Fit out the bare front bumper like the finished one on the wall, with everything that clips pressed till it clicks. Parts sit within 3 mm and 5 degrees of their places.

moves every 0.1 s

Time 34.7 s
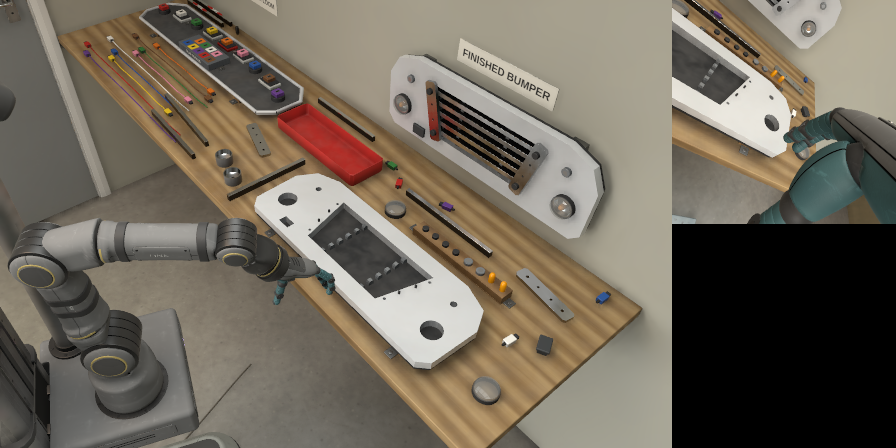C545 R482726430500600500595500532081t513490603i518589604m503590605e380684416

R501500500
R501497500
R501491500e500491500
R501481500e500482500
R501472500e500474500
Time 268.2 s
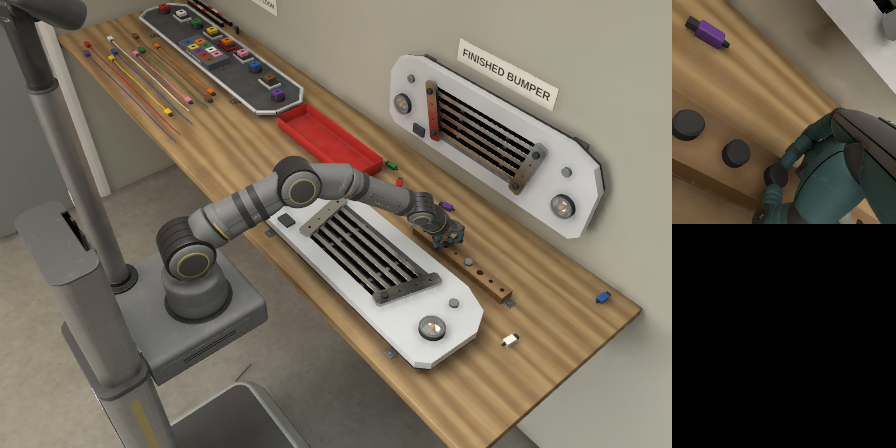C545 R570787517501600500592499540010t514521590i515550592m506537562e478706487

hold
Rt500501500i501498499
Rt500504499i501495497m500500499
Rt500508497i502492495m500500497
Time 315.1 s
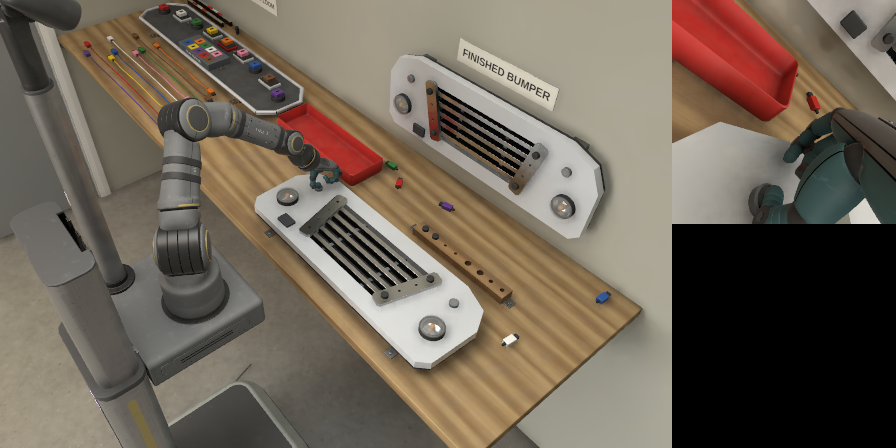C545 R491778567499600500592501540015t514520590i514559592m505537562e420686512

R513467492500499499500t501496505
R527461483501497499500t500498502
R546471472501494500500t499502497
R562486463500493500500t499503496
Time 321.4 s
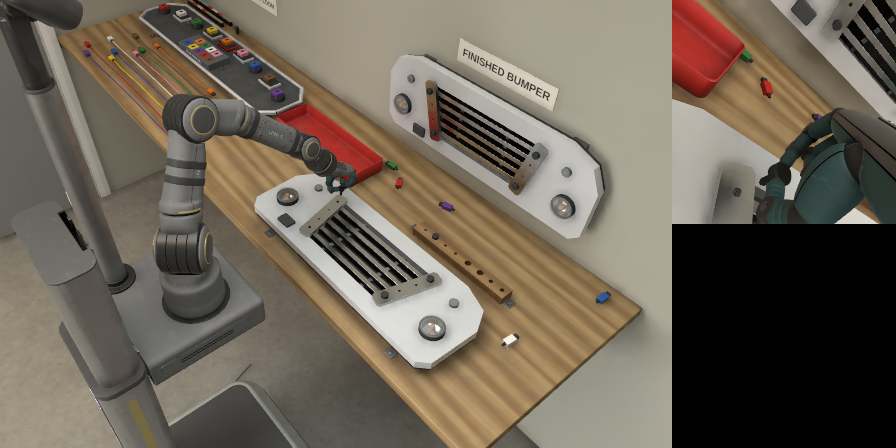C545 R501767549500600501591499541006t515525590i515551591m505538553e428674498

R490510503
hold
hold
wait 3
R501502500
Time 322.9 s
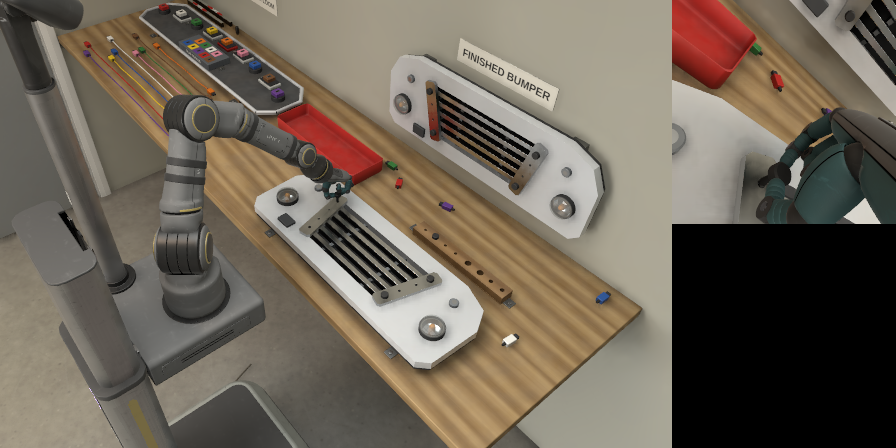C545 R500773549500600500591500541006t515525590i515551591m505538553e427677502

R501505500
R500506500
R500506499
R500507499
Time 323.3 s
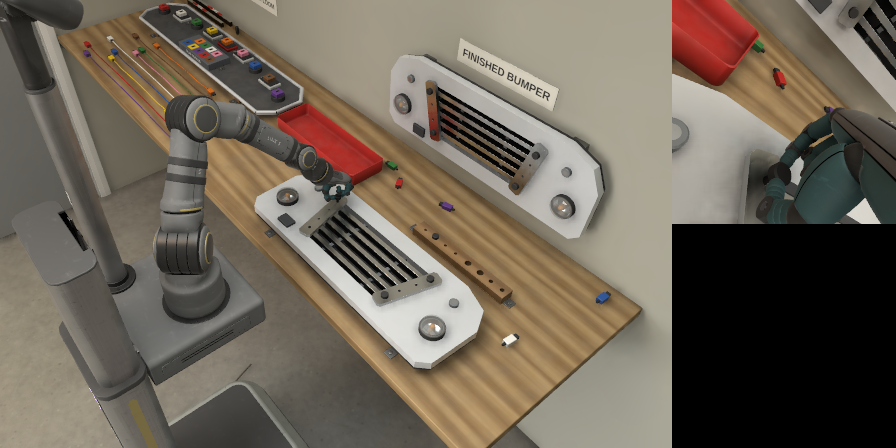C545 R500775549500600500591500541006t515525590i515551591m505538553e427678503

R500506500
R500507500
R501506500
hold
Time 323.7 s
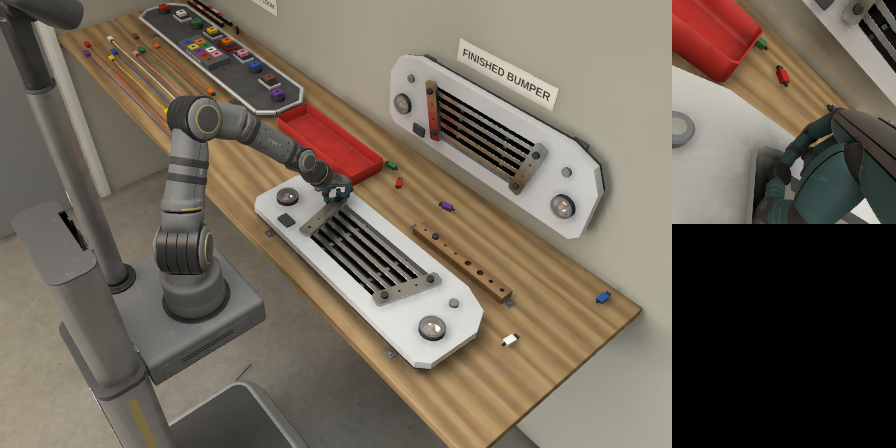C545 R500777549500600500591500541006t515525590i515551591m505538553e428679504

R501502500
hold
hold
R500500500t501504499i501495498
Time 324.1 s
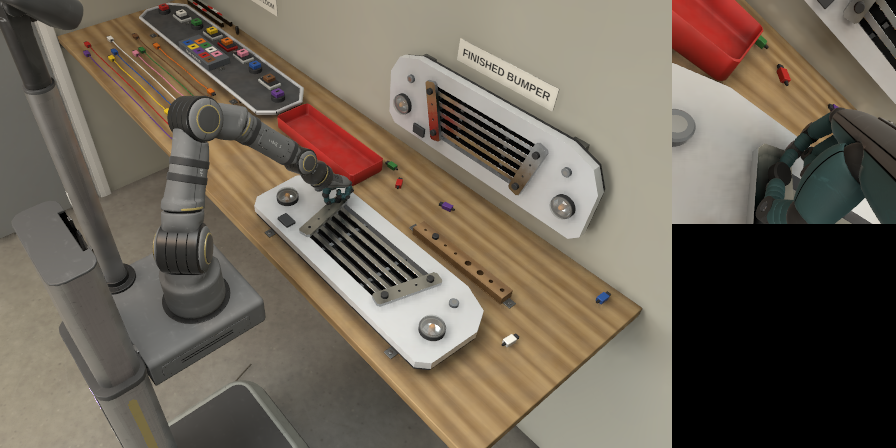C545 R500778549500600500591500541006t515525590i516551591m505538553e428679504

Rt500501500i500499500
Rt500499500i500501500
R501498499t500498500i500502500
R501494499t500497500i500502500
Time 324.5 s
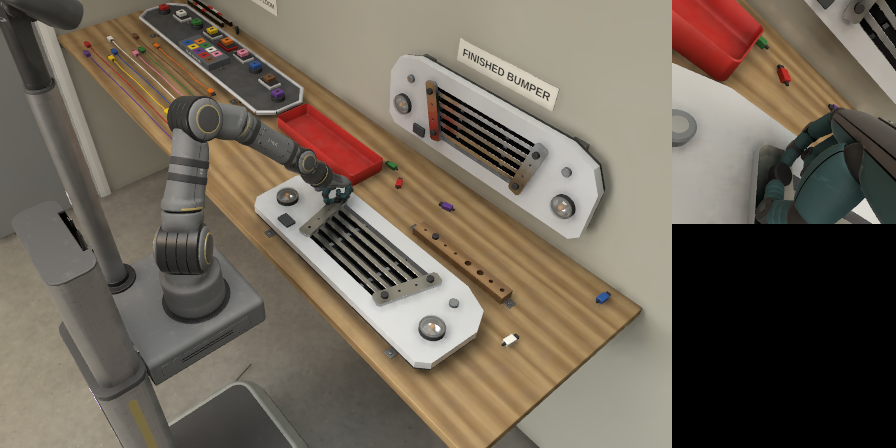C545 R500778549500600500591500541008t515524590i515553592m505538553e428679504

R502489500t500497500i500503500
R505489502
R508491504t499500500i499503500m500499503
R511495505t500501500m500499506
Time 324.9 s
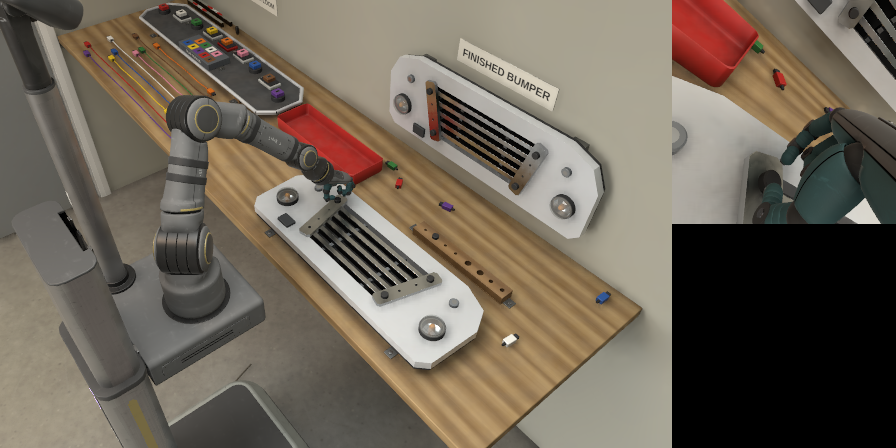C545 R501775550500600500591500541012t515521590i515555592m505537553e428678503

R511499505m500498506
R508502504m500500506
R505505502m500500504
R502506501
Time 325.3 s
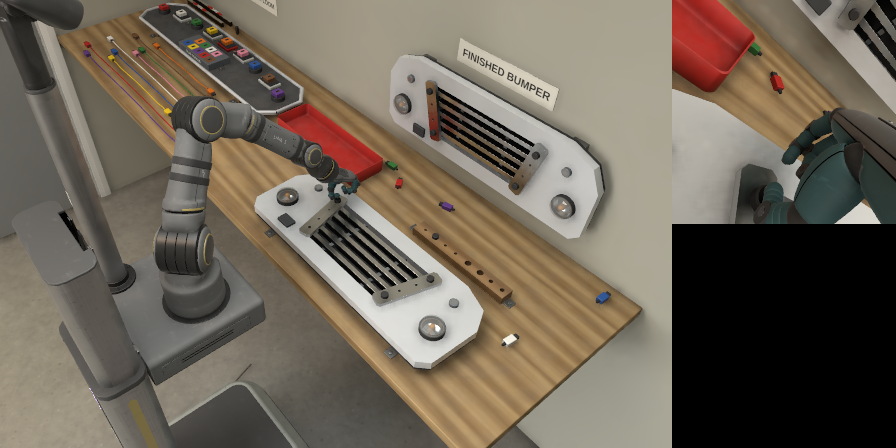C545 R503775551500600500591500541011t515522590i515557592m505536561e430679504

R501506500500501500500m500500502
R500506499
R500507499t500499501
R501509499
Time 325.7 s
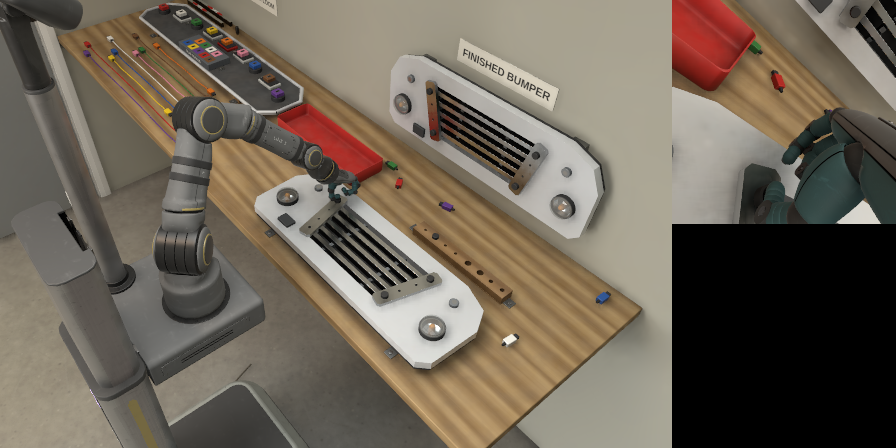C545 R503776551500600500592500540011t514523589i515557592m505536562e430680505

R501510499
R501512499
R501513500t500498503
R501513500t500497504
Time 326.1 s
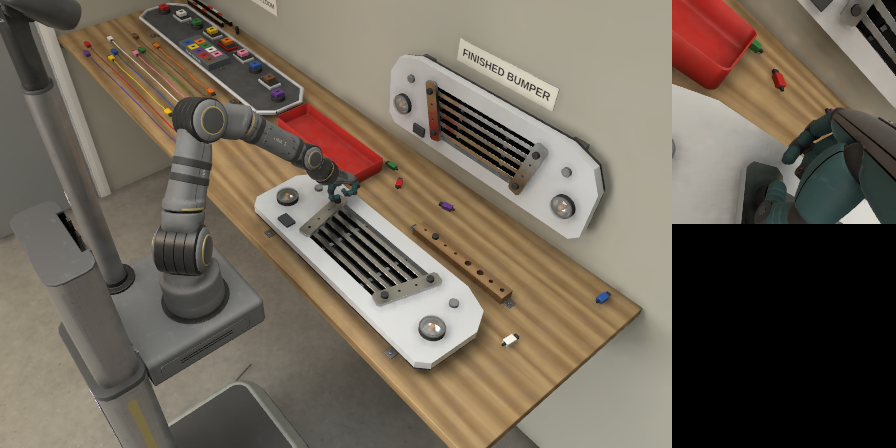C545 R503776551500600501592500540010t514524588i515557592m505536562e431680505

hold
hold
R502502499t501496505
R504490498t501493506i500503500
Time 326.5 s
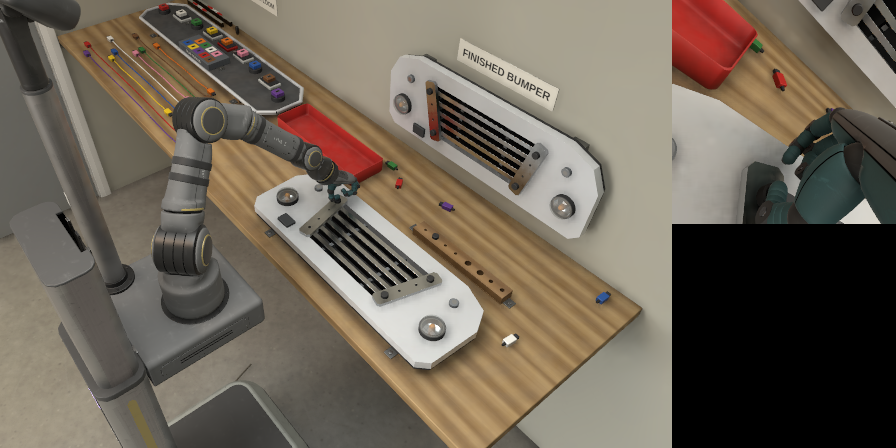C545 R503776551500600500592500540010t514523588i515557592m505536562e431680505

R514477493500498500500t501492506
R526468486500496500500t500492505
R545472476500494500500t500499500
R560483468500492499500t499502498
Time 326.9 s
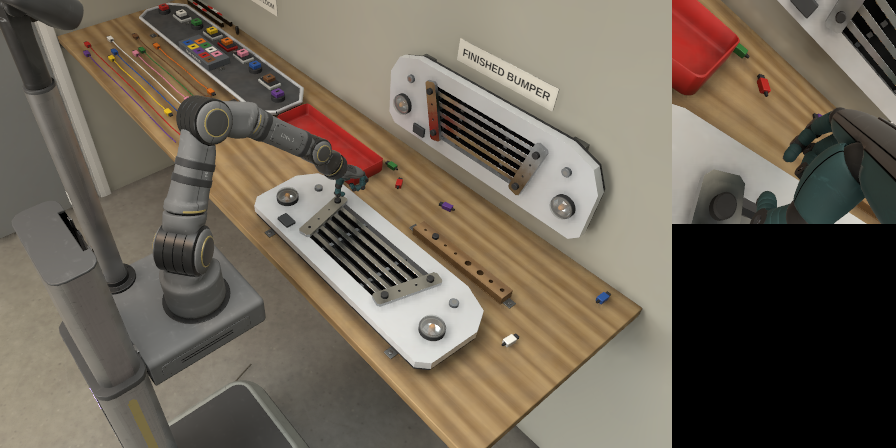C545 R508770549499600500591500542019t514516594i515559592m505536562e435676499

R571493463500491500500t499504497e558504468
R575497461501490500500e560511466
R576498460501490500500e559518465
R575498459501490499500
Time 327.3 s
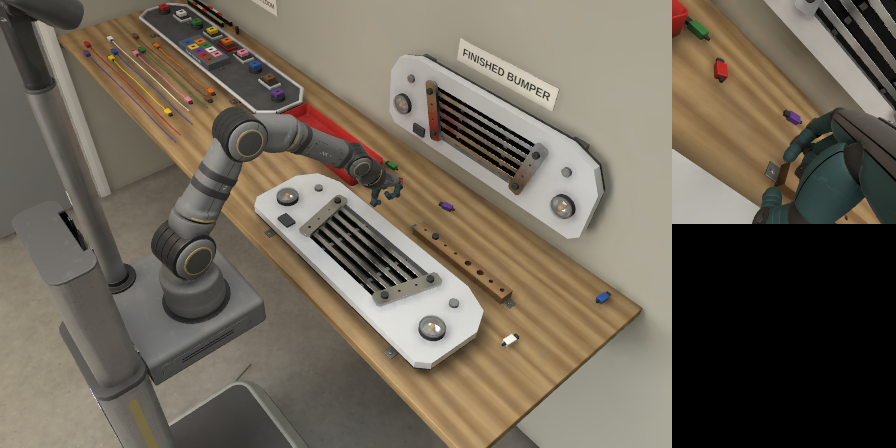C545 R533767536499600499585501552016t513519591i515560592m505536562e454679488

R571498461501491499500
R564499464501492499500
R551500471501494500500
R537500478500495500500
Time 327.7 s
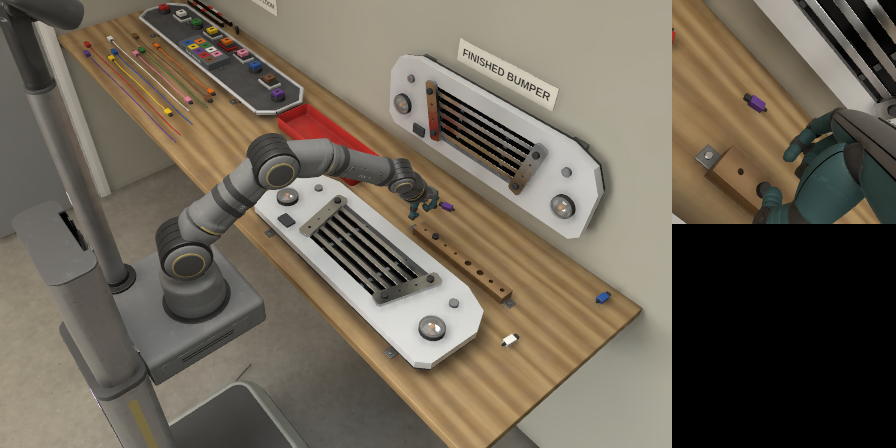C545 R554767525500600500580500560016t513520591i515560592m505536562e469689479

R522500487
hold
hold
hold
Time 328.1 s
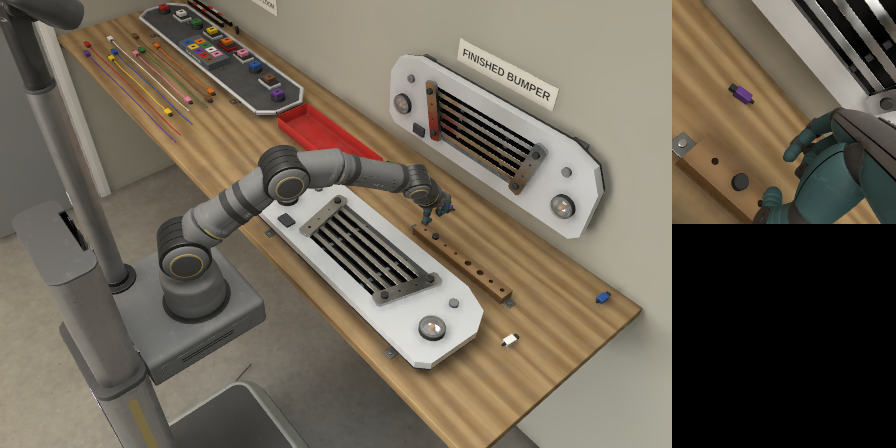C545 R560767521500600499578501562016t513520591i515560592m505536562e473693477

hold
R503512502
R506524504
R508540507
R509548507
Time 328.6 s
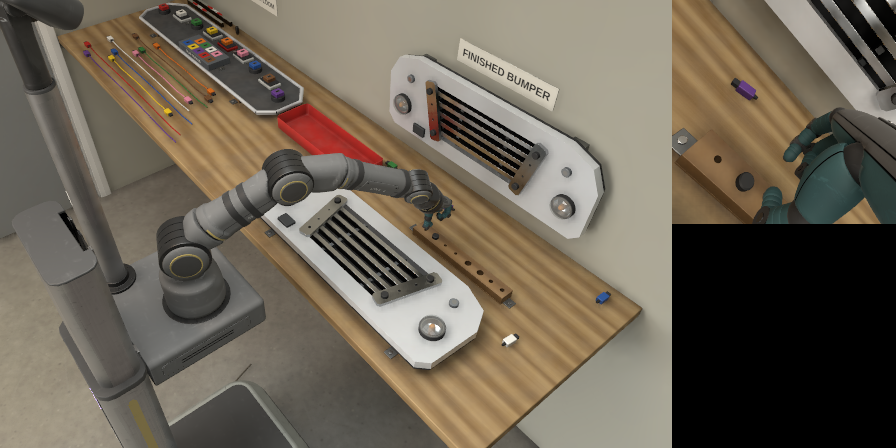C545 R561773522500600499578501562016t513520591i515560592m505536562e475697478

R507546505501500499500
R504538503
R501523501
R500511500
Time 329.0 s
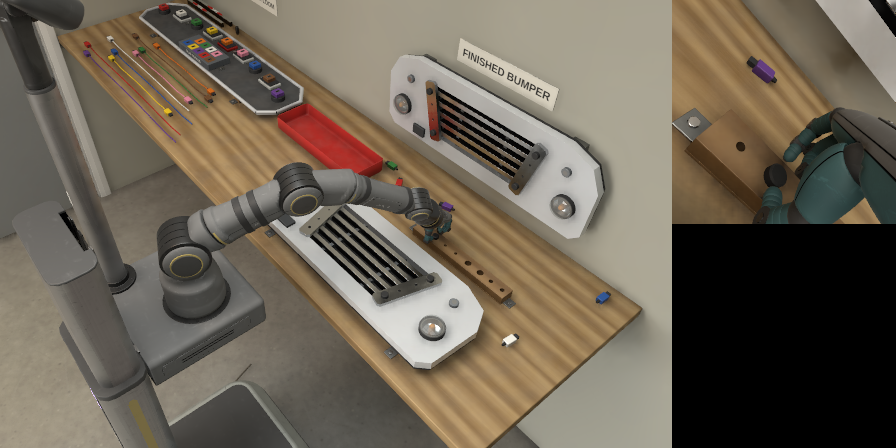C545 R563787524500600500578500562016t513520591i515560592m505536562e479705479

hold
Ri499500500
Rt500500499i499499500
Rt501504498i501495498m500500498
Rt501509497i501491497m500500497
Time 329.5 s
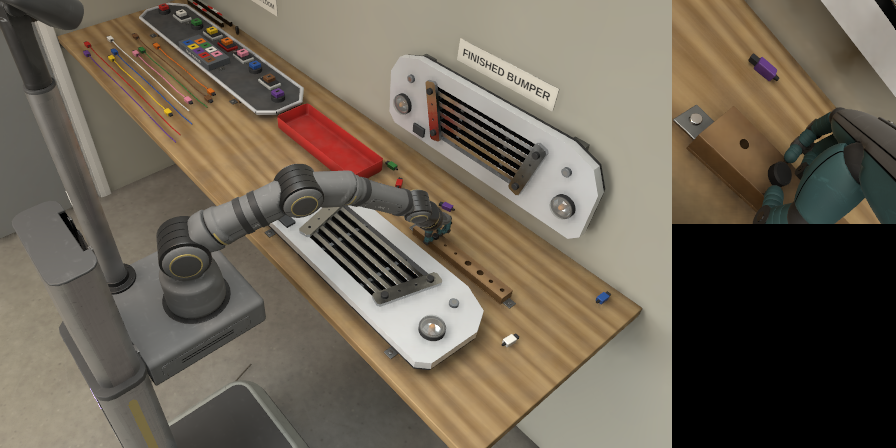C545 R563787524501600500578499562013t514521590i515557590m505536562e479706479

Rt501510497i501490497
R500495500t501508498i501493498m500500497
R500484500i501495499m500500497
R499467500t500502500i500497500
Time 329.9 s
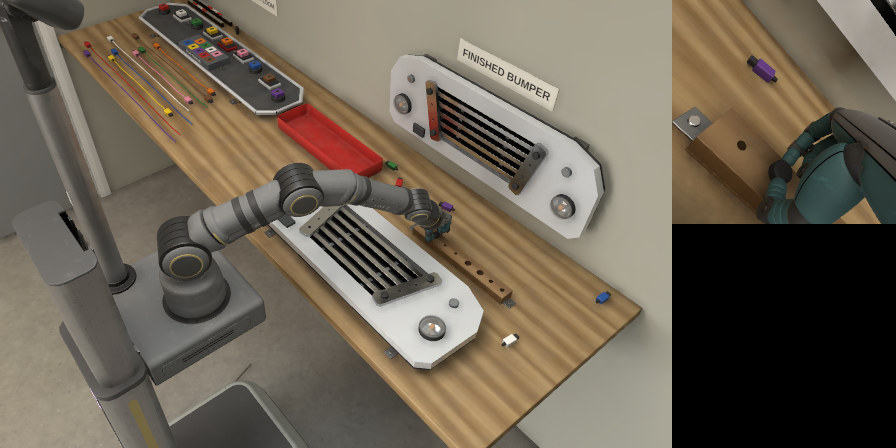C545 R563785524500600500578500562006t514526589i515553590m505536558e479705479

R497450500500499500500t500500501i500499500m500500497
R483445500500494500500i500499500
R462451500500486501500t501503499i501497499m500500497
R440466500500478501500
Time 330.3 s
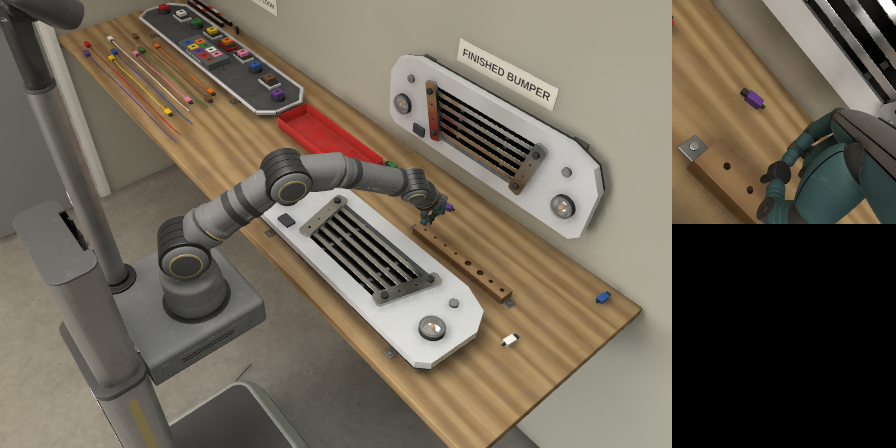C545 R556769524500600500573500569006t514525590i515552590m505536555e474694477

R425481501500472500500t501505498i501496499m500501498
R418492501500469500500i500495499
R415497502500468500500t500506498i500494498m500501499
R414499502500468501500t501507497
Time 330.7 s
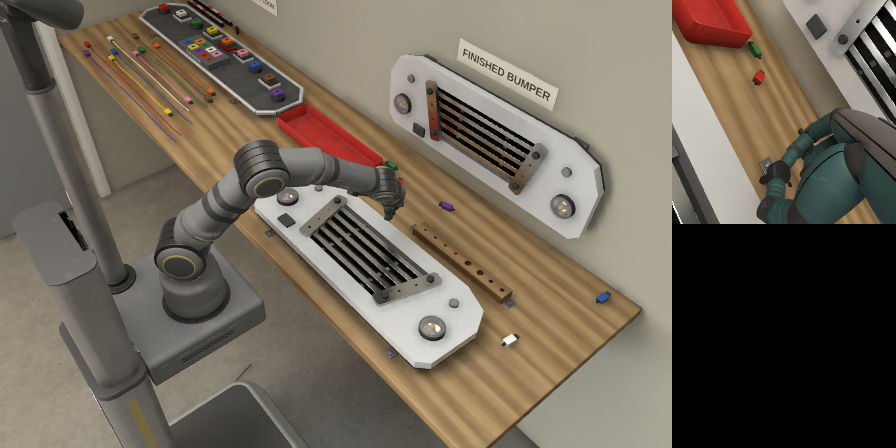C545 R530766524501600500546499589006t514526590i515552591m505537553e464680466

R414500502500468501500i501493497
R414500501500468501500t501508497
R414500501500467500500t501509497i502492497
R417500501500469500500i502492496e469482494
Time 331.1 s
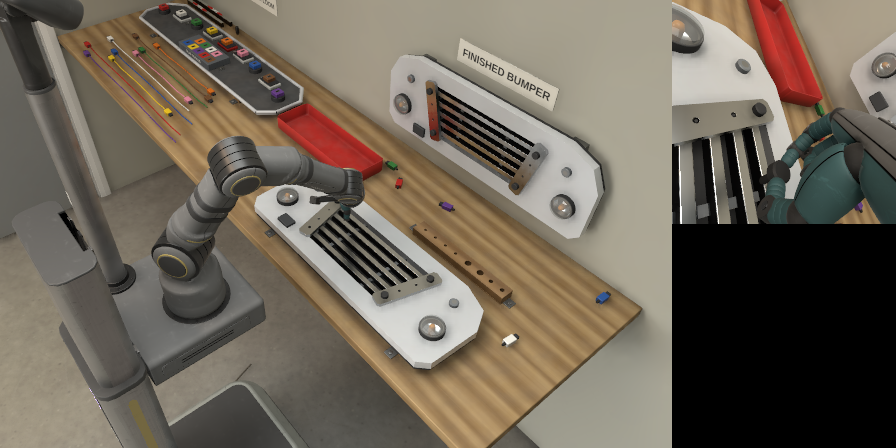C545 R503765525501600500512500599006t515526590i515552591m505538553e454673459

R423501501500471501500
R438505501500476501500
R458511500500484501500
R478513500500491501500
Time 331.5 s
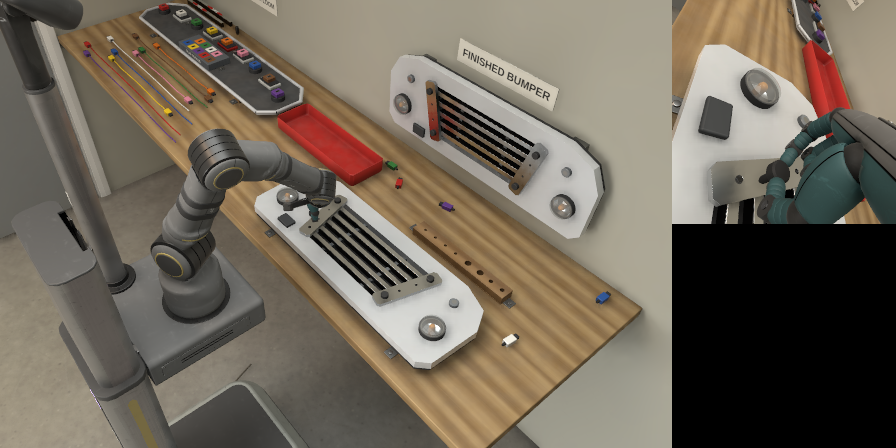C545 R484767525501600500489500599006t515526590i516552591m505538553e447669458

R491510500t500507497i500492497
Rt500504498i500495498
Ri500496498
Rt501503499
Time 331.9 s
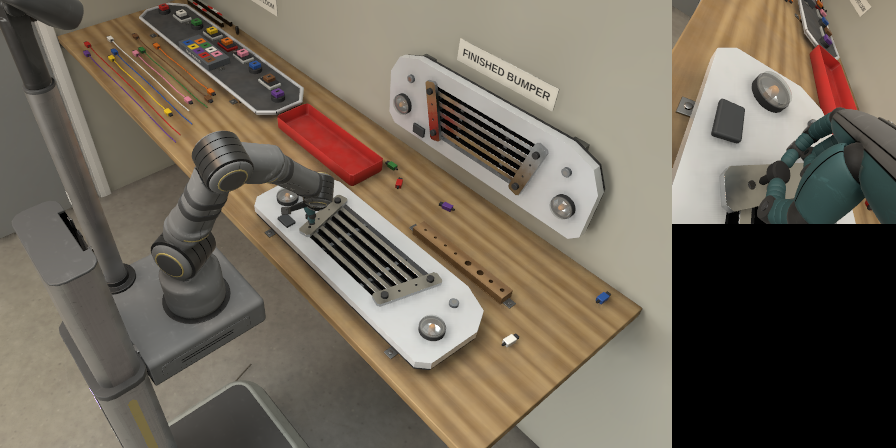C545 R482769525500600500485500599006t514526590i515552591m505538553e449670458

hold
hold
hold
R501501500
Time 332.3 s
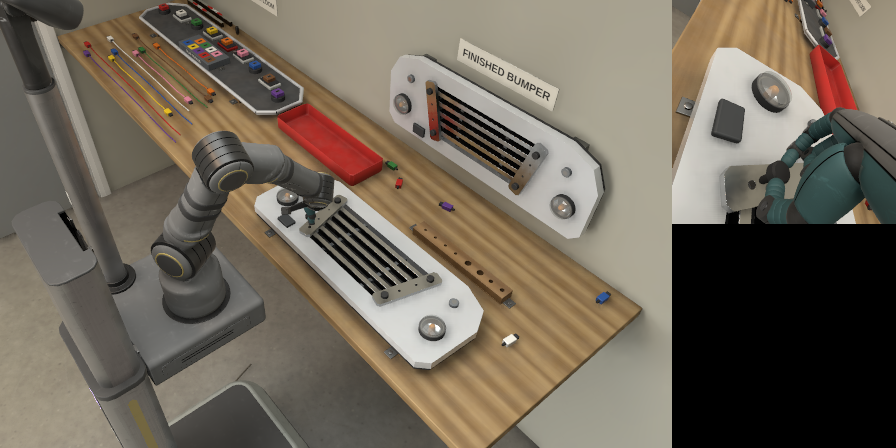C545 R482769525500600500485500599006t515526590i515552591m505538553e449670458

R501503500
R501505501
R501506501
R501507501
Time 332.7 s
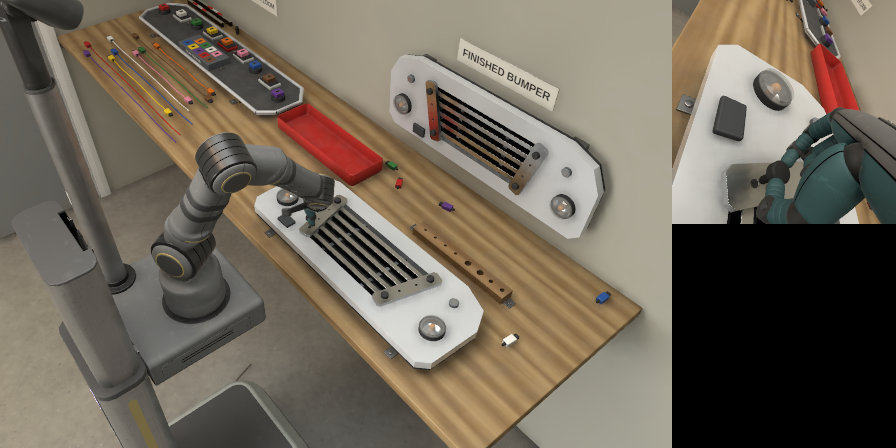C545 R482771526500600500485500599006t515526590i515552591m505538553e450671458

R501507501
R501507501
R500506501
R500506500
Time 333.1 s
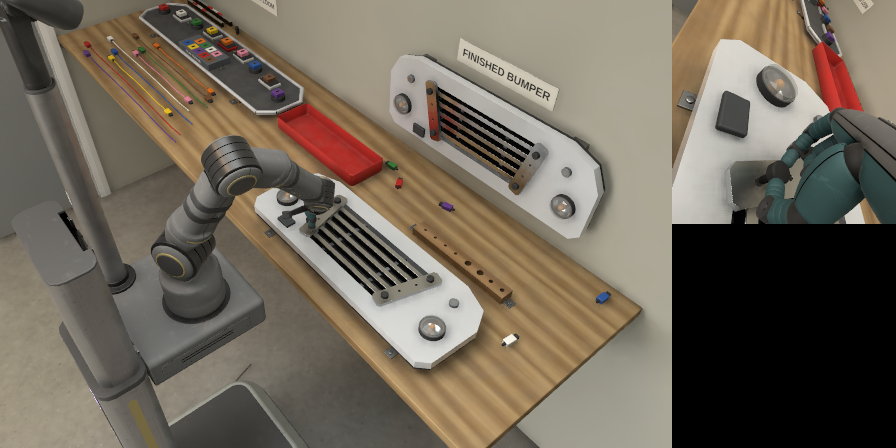C545 R482773526500600500485500599006t515526590i515552591m505538553e452672458

R500506500
R501506500
R501506500
R501507500
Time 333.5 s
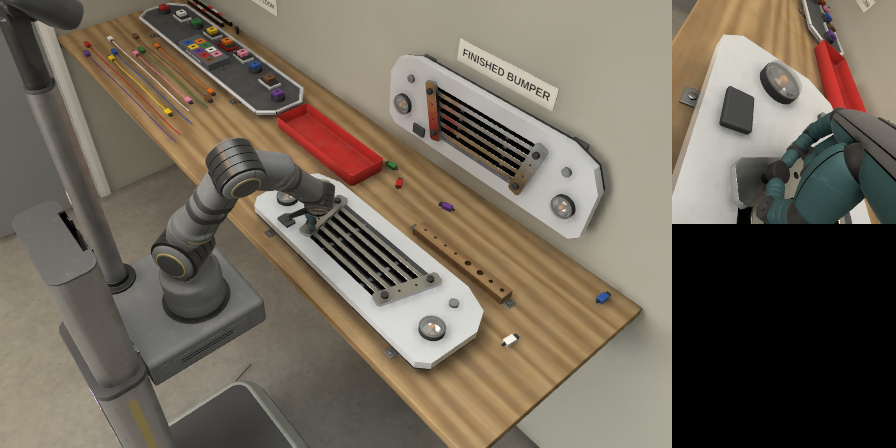C545 R482775526500600500485500599006t515526590i515552591m505538553e454673457

R500507500
R500507500
R500507501
R501506501
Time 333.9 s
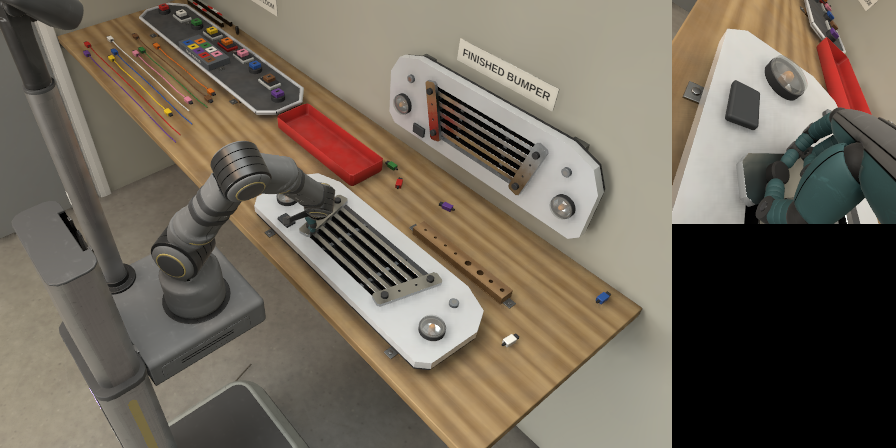C545 R482778526500600500485500599006t515525590i515551591m505538553e456674457

Rt500505498
Rt500506498i501496499
Rt500507497i501495498
Rt500508497i501494498
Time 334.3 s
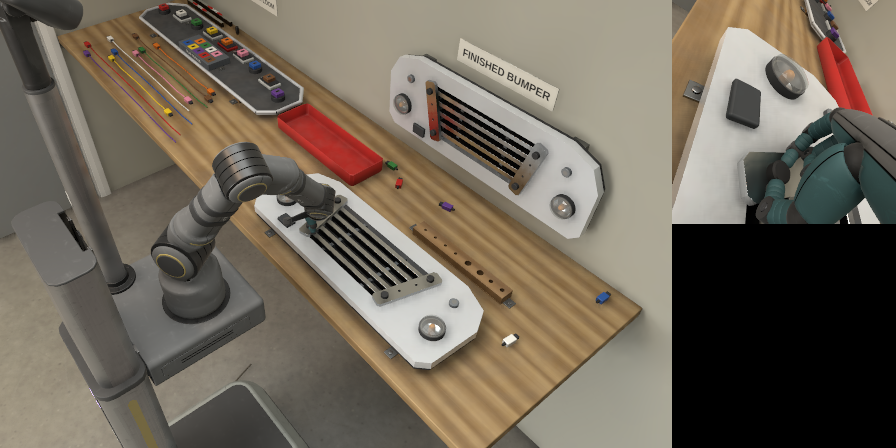C545 R482778526500600500485500599006t515525590i515551590m505538553e457675457

Rt500509497i501493497
Rt500507498i501495498
R500500500t500502499i500498499
Rt500499500i500501500
